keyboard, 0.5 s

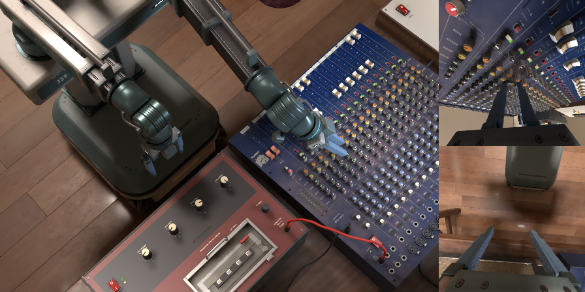R -191 1335 549, 0 100 0, 72 0 69, 80. L 240 1288 558, 60 80 0, -10 7 99, 20. Camera 1389, -4 91 40, 100 4 0

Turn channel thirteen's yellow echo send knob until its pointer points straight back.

L> d1 r1 e2 x20
